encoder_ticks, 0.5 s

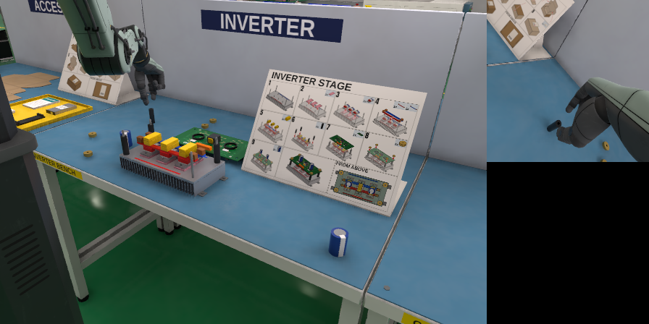R joints -40 32 61 -14 -58 24, 640 435 98, -1 0 -100, 94 34 -1, 22, tips 20 27 148, 20 85 150, 8 52 89, -13 48 80. Torso joints 763. Base. Camera -272 -565 517, 74 48 -46, 54 -84 0
1596,2407,2741,1890,1384,2316,22,20,27,148,20,85,150,8,52,89,-13,48,80,763,0,0,2048

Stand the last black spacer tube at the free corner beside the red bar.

1596,2421,2631,1872,1480,2347,12,20,34,148,21,77,150,8,52,89,-13,48,79,763,0,0,2048
